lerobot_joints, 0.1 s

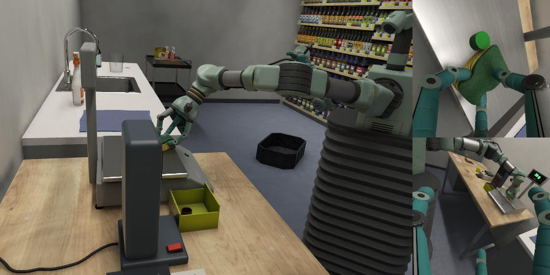R joints 53 34 -10 109 -88 104 -148, 409 -112 330, -19 96 -19, 98 18 -7, 142, tips 0 -82 147, 71 41 147, -71 41 147. L joints 109 54 -121 69 -136 82 57, 626 593 144, 32 53 -79, 40 68 62, 38, tips 0 27 147, 23 -13 146, -23 -13 147. Torso joints 369. Camera 64 1412 513, 42 -84 -34, -88 -48 8
{"right_j1.pos": 52.9, "right_j2.pos": 33.6, "right_j3.pos": -10.5, "right_j4.pos": 108.7, "right_j5.pos": -88.0, "right_j6.pos": 104.2, "right_j7.pos": -147.7, "right_grip.pos": 100, "right_thumb_x.pos": 0.0, "right_thumb_y.pos": -81.8, "right_thumb_z.pos": 146.7, "right_index_x.pos": 70.7, "right_index_y.pos": 40.8, "right_index_z.pos": 146.8, "right_middle_x.pos": -70.7, "right_middle_y.pos": 40.8, "right_middle_z.pos": 146.7, "left_j1.pos": 108.9, "left_j2.pos": 53.5, "left_j3.pos": -120.9, "left_j4.pos": 69.5, "left_j5.pos": -135.9, "left_j6.pos": 82.5, "left_j7.pos": 57.4, "left_grip.pos": 26, "left_thumb_x.pos": 0.0, "left_thumb_y.pos": 26.8, "left_thumb_z.pos": 146.8, "left_index_x.pos": 23.1, "left_index_y.pos": -13.2, "left_index_z.pos": 145.6, "left_middle_x.pos": -23.3, "left_middle_y.pos": -13.4, "left_middle_z.pos": 146.5, "t1.pos": 368.6}

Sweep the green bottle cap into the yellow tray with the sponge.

{"right_j1.pos": 52.8, "right_j2.pos": 33.7, "right_j3.pos": -10.5, "right_j4.pos": 108.6, "right_j5.pos": -88.0, "right_j6.pos": 104.2, "right_j7.pos": -147.8, "right_grip.pos": 100, "right_thumb_x.pos": 0.0, "right_thumb_y.pos": -81.8, "right_thumb_z.pos": 146.7, "right_index_x.pos": 70.7, "right_index_y.pos": 40.8, "right_index_z.pos": 146.8, "right_middle_x.pos": -70.7, "right_middle_y.pos": 40.8, "right_middle_z.pos": 146.8, "left_j1.pos": 112.0, "left_j2.pos": 59.4, "left_j3.pos": -122.8, "left_j4.pos": 75.8, "left_j5.pos": -139.3, "left_j6.pos": 85.8, "left_j7.pos": 59.4, "left_grip.pos": 16, "left_thumb_x.pos": 0.0, "left_thumb_y.pos": 26.6, "left_thumb_z.pos": 146.3, "left_index_x.pos": 15.1, "left_index_y.pos": -13.2, "left_index_z.pos": 143.6, "left_middle_x.pos": -14.3, "left_middle_y.pos": -12.3, "left_middle_z.pos": 144.0, "t1.pos": 368.6}
